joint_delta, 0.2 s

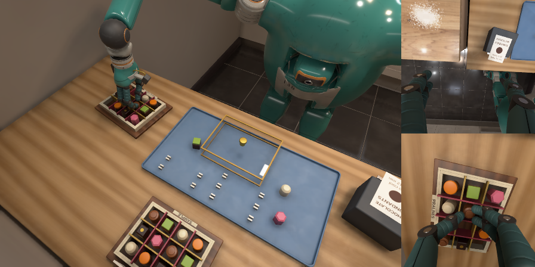R joints 86 105 -66 105 101 -77 15, 454 -461 53, 1 -1 -100, 99 14 1, 12, tips 0 -15 145, 12 14 147, -12 14 147. L joints 115 119 -54 110 -61 115 -62, 341 440 295, 0 0 -100, 0 -100 0, 126, tips 0 75 145, 12 -74 147, -12 -74 147. Torso joints 365. Base. Camera 816 25 614, -51 -32 -80, -52 85 -1

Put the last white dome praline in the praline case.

R504502504499503492499499t500499500i500500500 B500500500
